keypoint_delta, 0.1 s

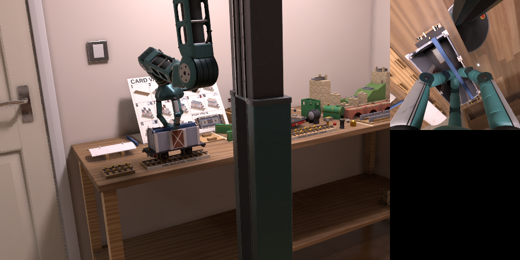R -95 303 1333, 6 99 -9, -56 -4 -83, 5, tips 0 -9 151, 13 7 153, -8 5 151. Base. Camera 436, -2 24 97, 100 7 0

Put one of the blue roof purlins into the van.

R503503502492500492498499501t500504498i489494494m506496497 B500500500
